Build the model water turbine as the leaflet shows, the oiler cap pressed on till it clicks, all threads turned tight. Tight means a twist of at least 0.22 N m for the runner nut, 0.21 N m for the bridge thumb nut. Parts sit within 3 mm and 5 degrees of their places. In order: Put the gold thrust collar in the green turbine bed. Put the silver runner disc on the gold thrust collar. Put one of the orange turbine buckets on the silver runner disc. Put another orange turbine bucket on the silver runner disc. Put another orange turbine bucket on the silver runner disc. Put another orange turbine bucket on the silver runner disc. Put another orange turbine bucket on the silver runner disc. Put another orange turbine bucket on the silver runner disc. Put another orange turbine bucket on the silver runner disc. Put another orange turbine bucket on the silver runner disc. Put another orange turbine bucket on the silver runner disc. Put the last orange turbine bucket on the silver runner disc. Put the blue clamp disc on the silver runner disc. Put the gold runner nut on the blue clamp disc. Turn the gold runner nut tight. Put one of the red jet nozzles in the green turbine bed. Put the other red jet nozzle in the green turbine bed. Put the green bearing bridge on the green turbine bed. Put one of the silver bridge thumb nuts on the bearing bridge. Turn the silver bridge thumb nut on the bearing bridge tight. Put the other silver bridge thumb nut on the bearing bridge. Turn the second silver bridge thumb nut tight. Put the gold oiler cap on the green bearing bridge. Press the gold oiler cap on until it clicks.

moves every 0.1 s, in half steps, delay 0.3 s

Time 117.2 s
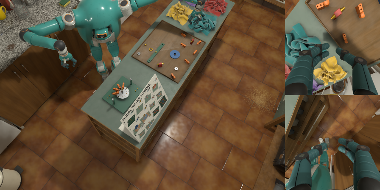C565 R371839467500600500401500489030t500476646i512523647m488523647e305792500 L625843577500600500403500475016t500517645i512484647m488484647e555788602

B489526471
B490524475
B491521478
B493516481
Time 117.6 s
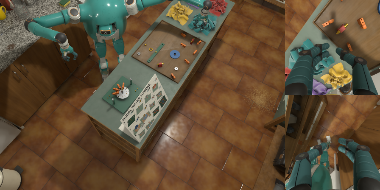C565 R371839481500600500400500499030t500476646i512523647m488523647e308792521 L635844565500600500401500485016t500517645i512484647m488484647e567788597

B494513485
B496509490
B498505495
hold
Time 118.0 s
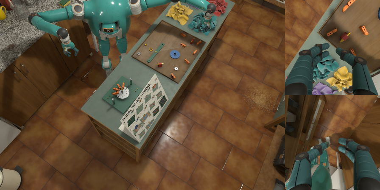C565 R371839490500600500400500505030t500476646i512523647m488523647e311792533 L640844558500600500400500491016t500517645i512484647m488484647e574788594

hold
hold
hold
hold
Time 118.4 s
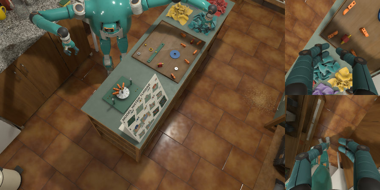C565 R372839491500600500400500506030t500476646i512523647m488523647e312792534 L640843557500600500400500492016t500517645i512484647m488484647e575788593

L500502500500482500500t500507500i500493500m500493500
L500504498500462500500t500508500i500492500m500492500
L500508496500444500500
L500510496500428500500
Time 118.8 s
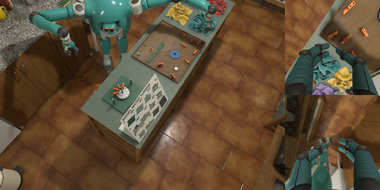C565 R372839491500600500400500506030t500476646i512523647m488523647e312792534 L640844557500600500401500487018t500519645i512483647m488483647e575788594

L500510496502420502500
L500508496502418502500
L500510496500418500500
L500510496500418500500
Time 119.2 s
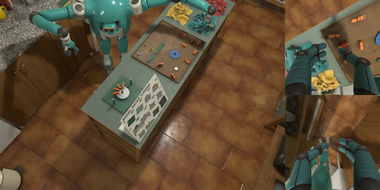C565 R372839491500600500400500506030t500476646i512523647m488523647e312792534 L640845556500600500420500440031t500525645i512476647m488476647e575788593

L502510498502416500500
L502510496502416500500
L500510496500418500500
L500510496500418500500
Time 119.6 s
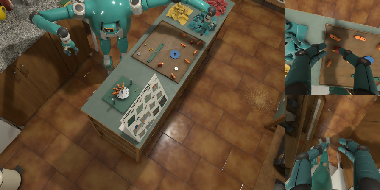C565 R372839491500600500400500506030t500476646i512523647m488523647e312792534 L641848555500600500471500404032t500525645i512476647m488476647e576788592

L500510498500416500500
L500510496500416500500
L502508496500416502500
L500510496500418502500
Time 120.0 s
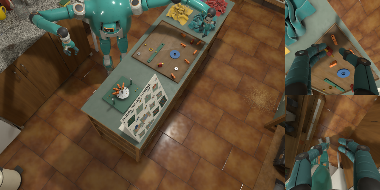C565 R372839491500600500400500506030t500476646i512523647m488523647e312792534 L641850554500600500533500406032t500525645i512476647m488476647e576788592

L500510496500418500500
L500510498502416500500
L500510496502416502500
L500510496500418500500
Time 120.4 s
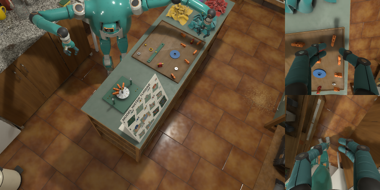C565 R372839491500600500400500506030t500476646i512523647m488523647e312792534 L641852554500600499583500444032t500525645i512476647m488476647e576789591

L502510496500418500500
L502510498500416500500
L500510496500416500500
L500510496500416500500
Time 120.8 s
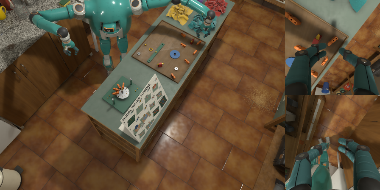C565 R372839491500600500400500506030t500476646i512523647m488523647e312792534 L641854553500600499600500503032t500525645i512476647m488476647e576789590

L500510496500416502500
L500512496500418502500
L502512498502416500500
L500512496502416500500
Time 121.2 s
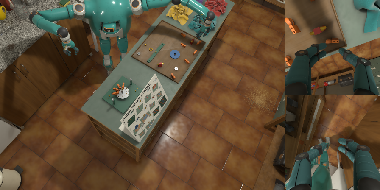C565 R372839491500600500400500506030t500476646i512523647m488523647e312792534 L641857552500600499578500563032t500525645i512476647m488476647e576790589

L500512496500416500500
L500512496500418500500
L500512496500420500500
L500512496500424500500
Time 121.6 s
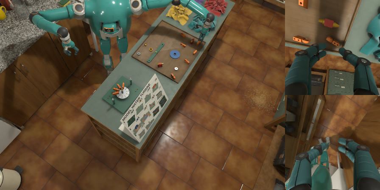C565 R372839491500600500400500506030t500476646i512523647m488523647e312792534 L641859551501600500526500597032t500525645i512476647m488476647e576790588

L500512498500434500500e499500488
L502512498500446500500
L500512496500454500500
L500512500500472500500
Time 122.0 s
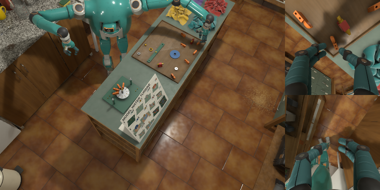C565 R372839491500600500400500506030t500476646i512523647m488523647e312792534 L641862551501600500473500596032t500525645i512476647m488476647e576791587

L500510502
L500504500500498500500
hold
hold
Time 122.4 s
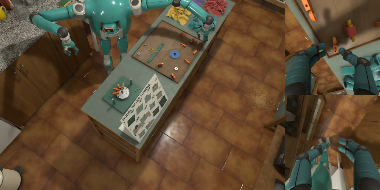C565 R372839491500600500400500506030t500476646i512523647m488523647e312792534 L641864550501600500451500587032t500525645i512476647m488476647e576791586

hold
L498512506500492500500t500495500i500506500m500505500
L499526512500486500500
L499532512502486500500t500495500i500506500m500505500
L498532508500490500500t500495500i500506500m500505500
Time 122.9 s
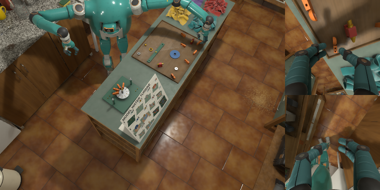C565 R371839491500600500400500506030t500476646i512523647m488523647e312792534 L641866551501600500448500585027t500523645i512479647m488478647e576791586

L500526504t500495500i500506500m500505500
L500516502t500495500i500506500m500505500
L500508500t500495500i500506500m500505500
L500504500t500495500i500506500m500505500
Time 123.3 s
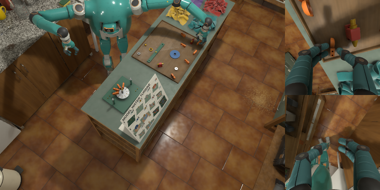C565 R372839491500600500400500506030t500476646i512523647m488523647e312792534 L641872553501600500443500582016t500517645i512485647m488483647e577792586

Lt500500501i500503499m500506500
Lt500497498i500504498m500503498
Lt500490495i500508496m500507496
Lt500484492i500512495m500510495
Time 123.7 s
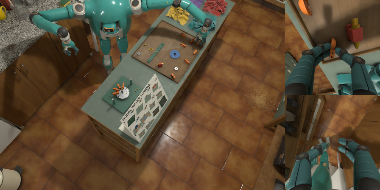C565 R371839491500600500400500506030t500476646i512523647m488523647e312792534 L641873553501600500443500582009t500514646i512489648m488487647e577793585

L500496500t500484493i500512495m500511496
L500478500
L500456498
L492430494500504500500
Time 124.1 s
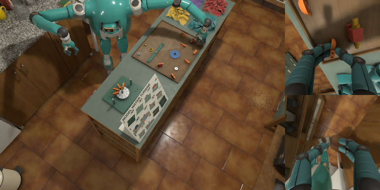C565 R372839491500600500400500506030t500476646i512523647m488523647e312792534 L641873553501600500443500582007t500513645i512490647m488488646e577793586

L479416485500512502500m500511495
L460436470502522502500
L442464455502532500500
L433482449500536500500
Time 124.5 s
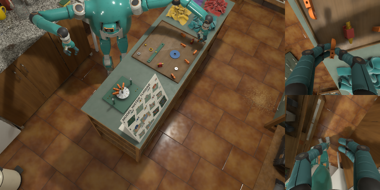C565 R372839491500600500400500506030t500476646i512523647m488523647e312792534 L639859551501600500446500584006t500513645i512490647m488488646e576790591

L433488449500536500500
L431488448500536500500
L429490448500536502500
L427490444500536502500
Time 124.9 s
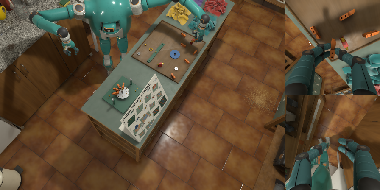C565 R372839491500600500400500506030t500476646i512523647m488523647e312792534 L625853540501600501469500595006t500513645i512490647m488489646e575788596

L425490440500538500500
L421490438500536500500
L417490438500536502500
L417490438500534502500
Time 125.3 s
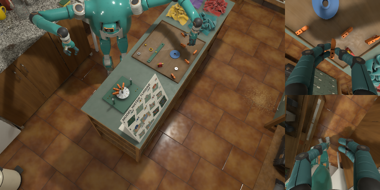C565 R372839491500600500400500506030t500476646i512523647m488523647e312792534 L609851528501600500497500600006t500513645i512490647m488489646e575787594

L416490434500534502500
L416490434500532502500
L417488436498532500500e493490448
L415488436498530500500e491488444
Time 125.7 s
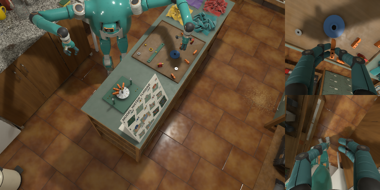C565 R372839491500600500400500506030t500476646i512523647m488523647e312792534 L591849514501600500524499597006t500513645i512490647m488489646e575787586

L414488434500528500500e487488437
L417494436502526502500e482488433
L419488436500524502500e480492433
L417488436498524500500e476492431
